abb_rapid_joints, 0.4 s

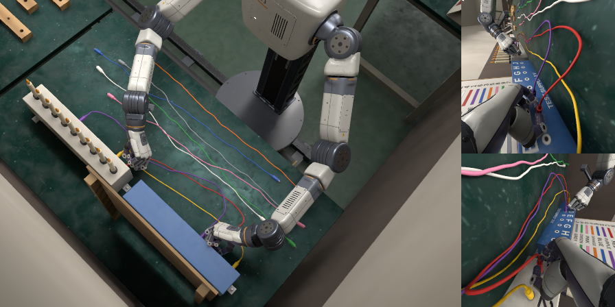R joints 49 20 -51 73 52 -44 -74, 718 -55 42, 74 -8 -67, 0 99 -13, 0, tips 20 37 104, 18 58 108, 6 45 63, -10 43 56, -22 41 51. L joints 45 35 -27 55 92 -59 -125, 729 331 48, 74 -4 -67, 5 100 0, 1, tips 19 -35 105, 20 -58 108, 7 -45 62, -10 -43 55, -22 -42 51. Torso joints 635. Base. Camera 933 434 1490, -31 -18 -93, -68 73 9
T_ROB_R: MoveAbsJ [49.2,19.5,-51.1,73.1,52.3,-44.3,-74.4], vmax, fine, tool0;
T_ROB_R: g_MoveTo 0.0;
T_ROB_R: Set_thumb [20.3,37.4,104.4];
T_ROB_R: Set_index [18.4,57.8,107.6];
T_ROB_R: Set_middle [6.4,44.9,62.7];
T_ROB_R: Set_ring [-10.0,42.8,55.7];
T_ROB_R: Set_little [-22.0,41.4,50.7];
T_ROB_L: MoveAbsJ [45.4,35.4,-26.5,54.5,92.3,-59.2,-125.3], vmax, fine, tool0;
T_ROB_L: g_MoveTo 1.1;
T_ROB_L: Set_thumb [19.3,-35.3,105.4];
T_ROB_L: Set_index [19.8,-57.7,107.7];
T_ROB_L: Set_middle [6.7,-45.0,62.3];
T_ROB_L: Set_ring [-10.0,-43.5,55.4];
T_ROB_L: Set_little [-21.8,-41.6,50.8];
Set_torso [635.3];
Set_base [0.0,0.0,0.0];

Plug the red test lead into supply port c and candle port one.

T_ROB_R: MoveAbsJ [50.5,18.2,-50.9,69.1,53.5,-43.0,-76.6], vmax, fine, tool0;
T_ROB_R: Set_thumb [19.3,51.7,96.8];
T_ROB_R: Set_index [21.6,40.8,97.4];
T_ROB_R: Set_middle [6.4,44.6,63.3];
T_ROB_R: Set_ring [-10.7,42.6,55.6];
T_ROB_R: Set_little [-21.4,41.0,51.0];
T_ROB_L: MoveAbsJ [47.5,34.0,-27.0,50.7,92.1,-59.4,-126.5], vmax, fine, tool0;
T_ROB_L: g_MoveTo 0.0;
T_ROB_L: Set_thumb [19.9,-52.5,95.6];
T_ROB_L: Set_index [21.5,-41.1,97.1];
T_ROB_L: Set_middle [6.6,-45.1,62.9];
T_ROB_L: Set_ring [-10.1,-43.8,55.1];
T_ROB_L: Set_little [-21.1,-40.8,51.6];
